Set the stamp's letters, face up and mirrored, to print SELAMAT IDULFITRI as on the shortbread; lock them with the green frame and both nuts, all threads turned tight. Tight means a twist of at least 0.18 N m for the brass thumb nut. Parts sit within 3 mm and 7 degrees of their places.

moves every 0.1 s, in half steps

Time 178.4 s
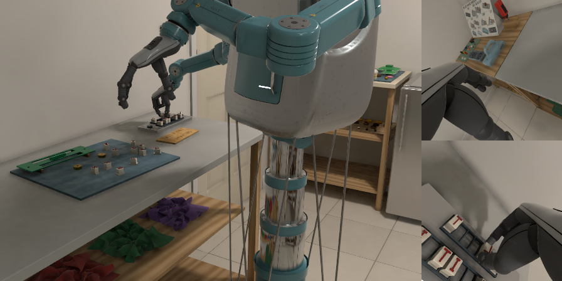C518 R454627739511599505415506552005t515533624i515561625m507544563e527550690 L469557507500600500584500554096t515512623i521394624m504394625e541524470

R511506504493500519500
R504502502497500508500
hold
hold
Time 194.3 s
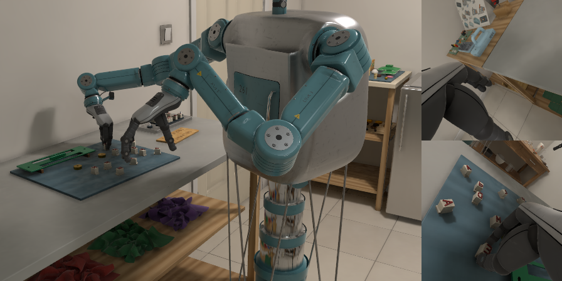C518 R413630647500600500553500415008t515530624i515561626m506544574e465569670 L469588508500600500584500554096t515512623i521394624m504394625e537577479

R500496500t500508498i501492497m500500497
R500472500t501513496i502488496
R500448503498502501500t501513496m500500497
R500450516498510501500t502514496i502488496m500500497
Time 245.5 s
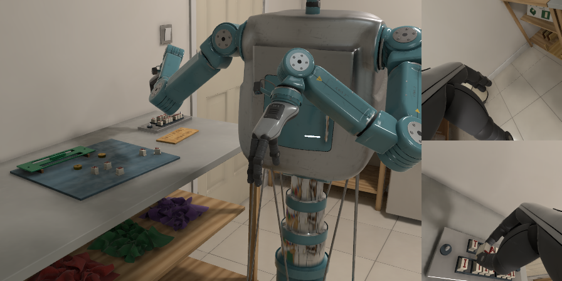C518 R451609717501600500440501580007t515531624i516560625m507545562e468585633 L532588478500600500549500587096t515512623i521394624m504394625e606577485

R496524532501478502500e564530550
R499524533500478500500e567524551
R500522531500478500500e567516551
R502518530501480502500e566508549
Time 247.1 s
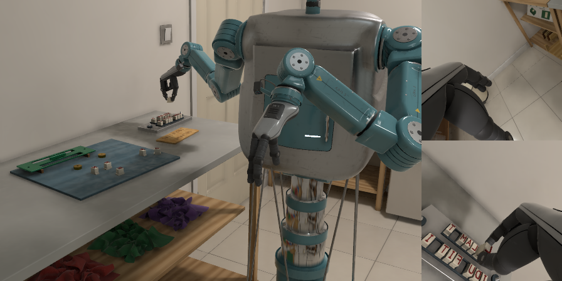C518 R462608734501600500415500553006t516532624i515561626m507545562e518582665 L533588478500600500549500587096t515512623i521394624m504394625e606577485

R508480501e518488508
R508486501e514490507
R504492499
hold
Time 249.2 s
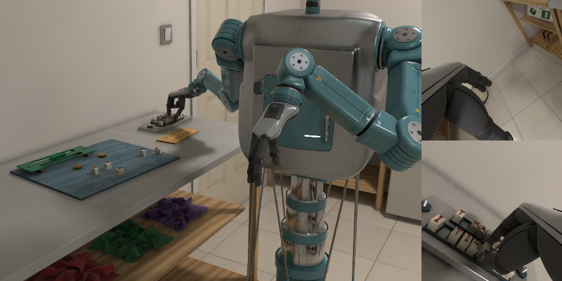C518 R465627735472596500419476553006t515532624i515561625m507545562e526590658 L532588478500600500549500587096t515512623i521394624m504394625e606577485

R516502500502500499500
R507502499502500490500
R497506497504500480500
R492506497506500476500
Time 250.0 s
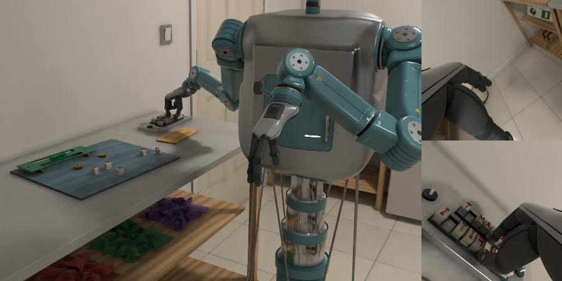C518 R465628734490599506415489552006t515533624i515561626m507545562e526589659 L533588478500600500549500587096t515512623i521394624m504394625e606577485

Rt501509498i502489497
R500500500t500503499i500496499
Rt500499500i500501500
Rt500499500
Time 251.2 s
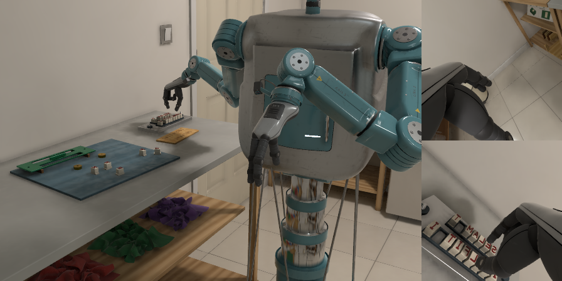C518 R465618734491599505415489552016t515526624i515568625m506545569e528586662 L533588478500600500549500587096t515512623i521394624m504394625e606577485

R500500500m500500502
Rm500500502
R500498500m500500502 L500498500
R500490500e512484505 L500488500e495502512
R500476500m500500502e530458514 L500472500e488498526
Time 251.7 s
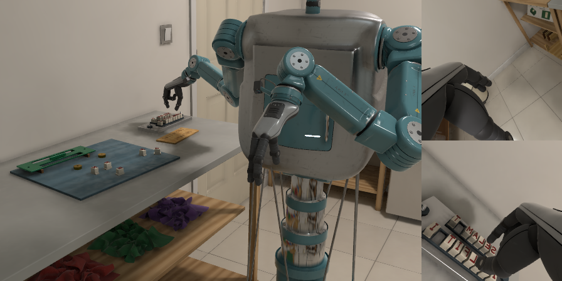C518 R464617734491599505415489552016t515526624i515569625m506544572e529584662 L532587478500600500549500587096t515512623i521394624m504394625e605577486

R501462502e539438522 L501458502e486488533
R501452502m500499501e538430523 L501450502e485478531
R500450500m500499501e534428521 L500452500e486476530
R499456498e530432519 L499460498e488476532
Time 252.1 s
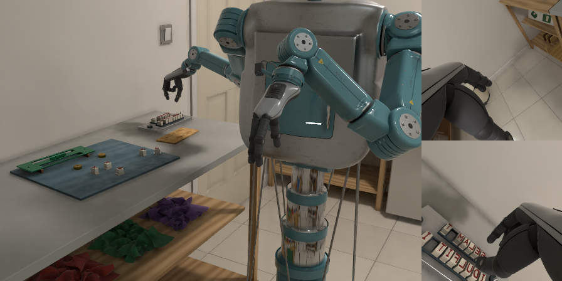C518 R465607734491599505415489552015t515526624i515569625m506544574e537570667 L533576478500600500549500587096t515512623i521394624m504394625e602573493

R500468500e524438516 L500472500e493482532
R500484500e519456513 L498488501e493496529
Re511480507 Le494506518
hold
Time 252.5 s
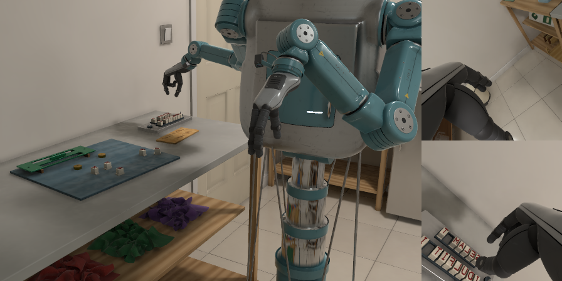C518 R465603734491599505415489552015t515526624i515569625m506543574e541560670 L533573479500600500549500587096t515512623i521394624m504394625e601571499

hold
hold
R494502490500504500500e497516490
R486506475500508500500e493532480 L500500500
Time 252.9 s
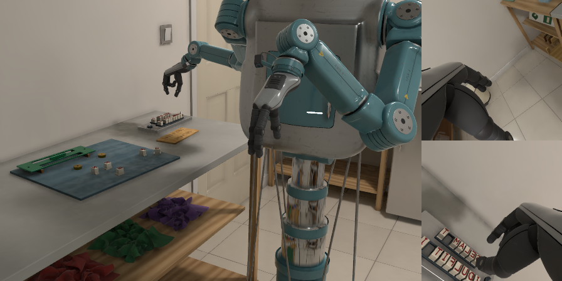C518 R465603734491599505416489553015t515526624i515569625m506543574e540562669 L532573478500600500549500587096t515512623i521394624m504394625e600571499

R475514455499516498500e495538473
R468518438500524497500e495542470
R464522421500532497500e491552458
R462524409497538497500e478560450
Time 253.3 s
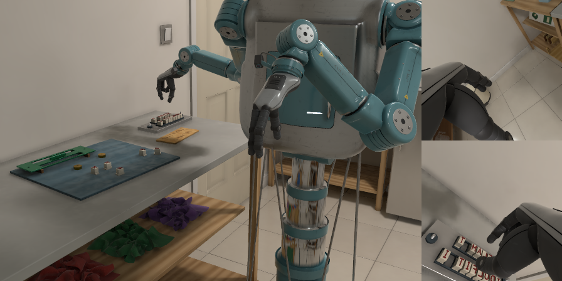C518 R458607721493600506426491567015t515526624i515569625m506543574e539571662 L533573478500600500549500587096t515512623i521394624m504394625e600571499

R465524404496544498500
R469526403499548498500
R474526401499552498500
R480524399497558500500
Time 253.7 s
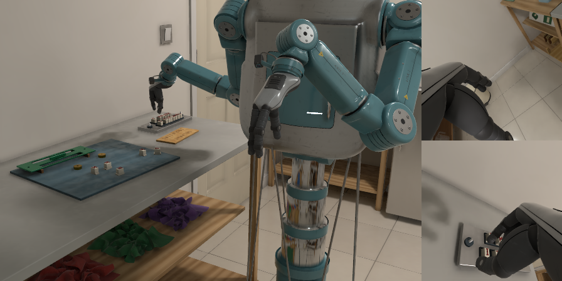C518 R451612699496600506453493588015t515526624i515569625m506543574e530585648 L532573478500600500549500587096t515512623i521394624m504394625e600571498

R487524395496566498500
R492524392497572497500
R496516393499578498500
R502510398497580500500
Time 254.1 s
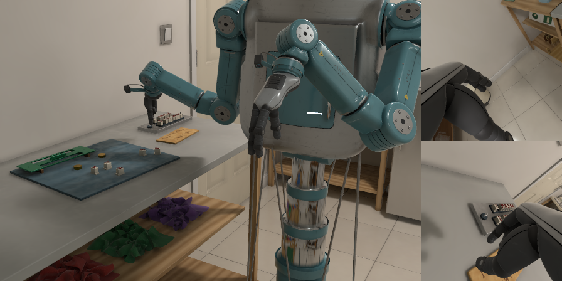C518 R449616679499600506497494600015t515526624i515569625m506543574e516594629 L532573478500600500549500587096t515512623i521394624m504394625e600571498

R509506408496576498500e423508400
R512504419496572498500e421496383
R516504423496574498500e422482372
R519504423497576500500e422466372
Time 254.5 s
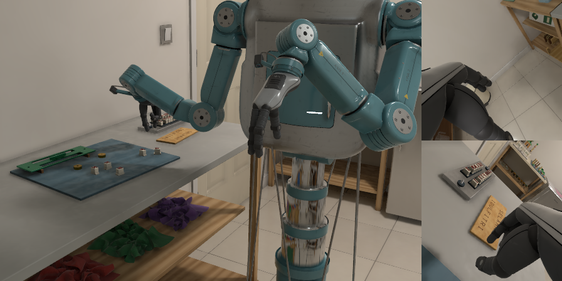C518 R452617658500600503557498582015t515526624i515569625m506543574e499593605 L532573478500600500549500587096t515512623i521394624m504394625e600571499

R523510422497578500500e427454381
R524518424497580500500e433444394
R522522434497574500500e437438411
R521526445497562500500e446436430
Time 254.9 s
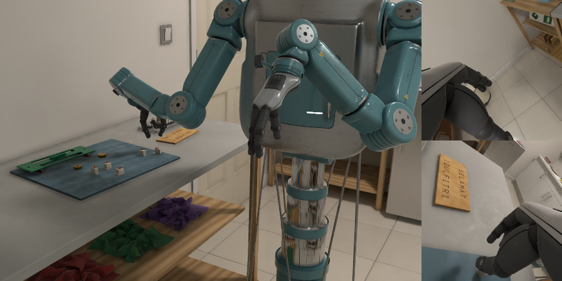C518 R456620642500600501593500537015t515526624i515569625m506543574e485582582 L532573478500600500549500587096t515512623i521394624m504394625e600571499

R516524460499546498500e460448453
R510520475500530500500e474464472
R505512488500514500500e487482488
hold
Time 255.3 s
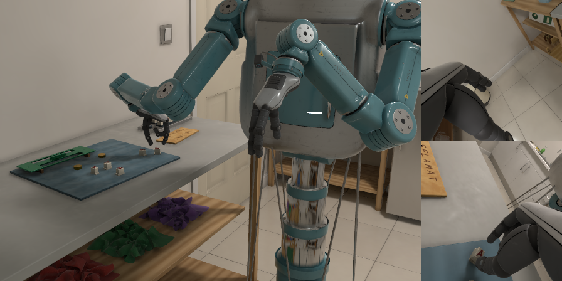C518 R459624635500600500599500513015t515526624i515569625m506543574e479573574 L532573478500600500549500587096t515512623i521394624m504394625e600571499

hold
hold
hold
R501522502500502500500t501502500i500499500e494496500
R502538499t501504500i500497500e487490498
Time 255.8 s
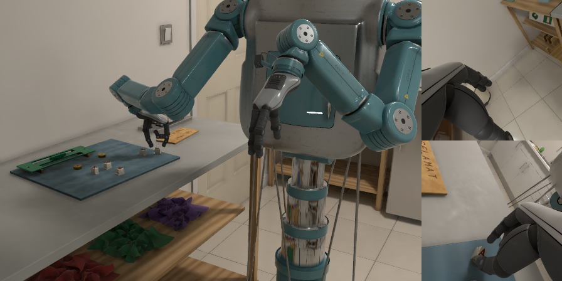C518 R459627635500600500599500512014t515527624i515568625m506543574e478573574 L533573478500600500549500587096t515512623i521394624m504394625e600571499

R500530497e489488496
R500514500t500504500i500496500e490488498
Rt500503500i500496500
R500500500t500503500i500496500
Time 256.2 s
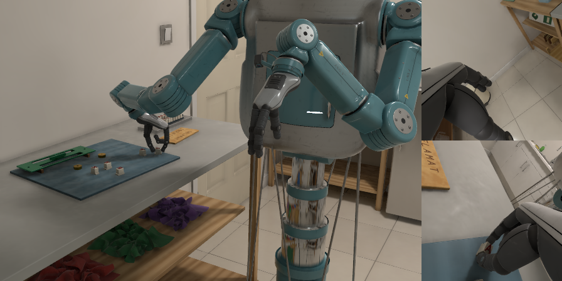C518 R459630635500600500599500512008t515531624i515564625m506543574e476571574 L532573478500600500549500587096t515512623i521394624m504394625e601571499

Rt500503500i500496500
Rt500499500i499500500
R500494500t500503499i500497499m500500499
R500470500t500508498i501492498m500500497e481476487
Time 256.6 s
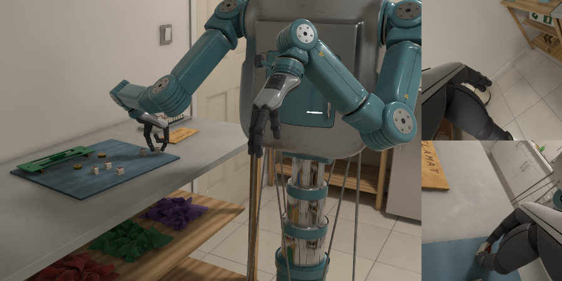C518 R459629635500600500599500512007t515531624i515563625m506543574e476571574 L532573478500600500549500587096t515512623i521394624m504394625e601571499

R498448501t501512496i502488496e468452478
R499452511500492500500m500500497e471456485
R498468528499480498500t501512496i502488496m500500497e485480497
R494478552497462500500i502489497m500500497
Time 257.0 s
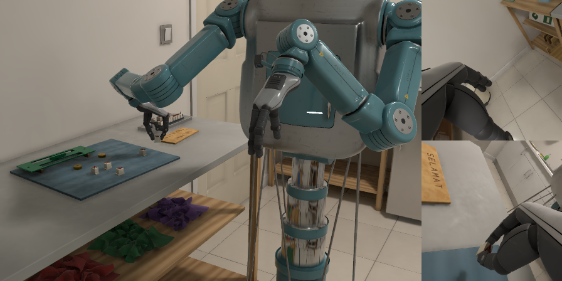C518 R459620639500600499597500523005t515533624i516561625m506543570e471563571 L533573478500600500549500587096t515512623i521394624m504394625e600571499

R490482572497446503500t501512497m500500497
R489488588496432501500m500500497
R488496600496424501500e516548547
R488500603496422501500m500500497e517550554
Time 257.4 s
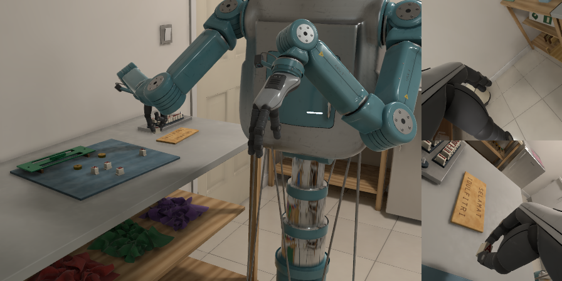C518 R456618659500600495574503567005t515533624i516562625m506544567e472570578 L532573478500600500549500587096t515512623i521394624m504394625e600571499

R486500601494422500500e512542558
R487500598494424500500m500500497e509536566
R487500598494426500500
R487500598496426498500
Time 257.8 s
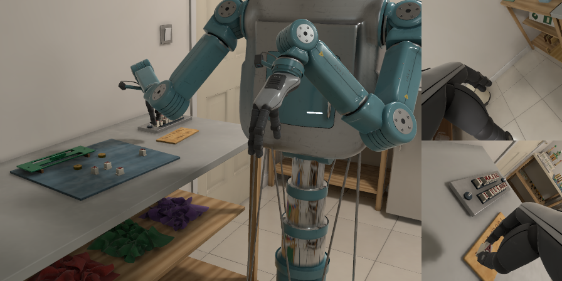C518 R453617680505600492527506596005t515533624i516562625m507544564e474578592 L532573478500600500549500587096t515512623i521394624m504394625e600571499

R487500598496424498500m500501499
R487500598496426498500
R487500595497428497500
R487502593497428497500
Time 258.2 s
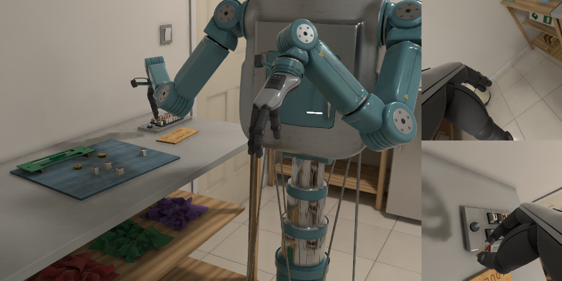C518 R451617701513599494473509596005t515533624i516562625m507545563e477582612 L532573478500600500549500587096t515512623i521394624m504394625e600571499

R487502590497428497500
R486502591497428497500
R486502591499430496500e548482624
R488506579500438497500e559478615
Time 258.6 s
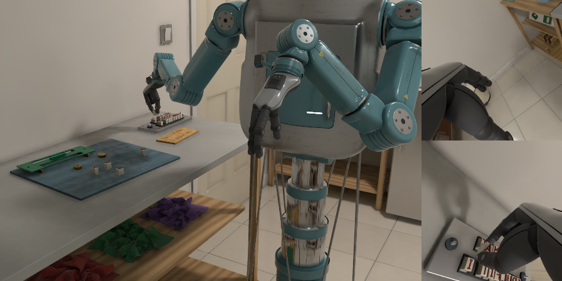C518 R448618719517598500433512574005t515533624i516562625m507545563e484580638 L532573478500600500549500587096t515512623i521394624m504394625e600571499

R494510561499450498500e556474597
R497514539499468498500e540476566
R500514521500484500500e526486536
R499510508500492500500
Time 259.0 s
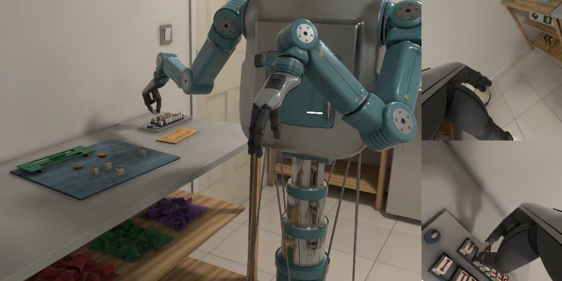C518 R447620729519598505416513553005t515533624i516562625m507545563e493575653 L532573478500600500549500587096t515512623i521394624m504394625e600571499

hold
R500500500
hold
R502504499
R502516499501500504500e513508500
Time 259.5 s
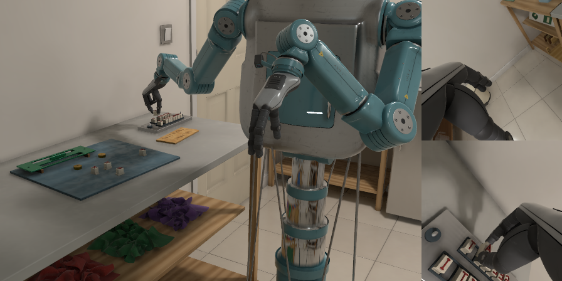C518 R448620729519598505416513553005t515533624i516562625m507545563e494575653 L532573478500600500549500587096t515512623i521394624m504394625e600571499

R504528499502500506500e524512500
R507528499e523510502
R504522499e517504504
R503516500e512502505
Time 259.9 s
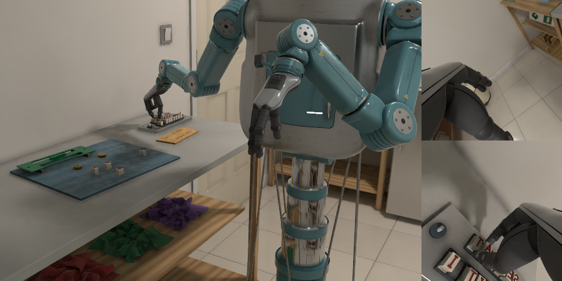C518 R448626728516598506416511553005t515533624i516562625m507545563e498577654 L532573478500600500549500587096t515512623i521394624m504394625e600571499

R498508501e508498506
R490504501
R486502499500500503500
R493502501498500510500
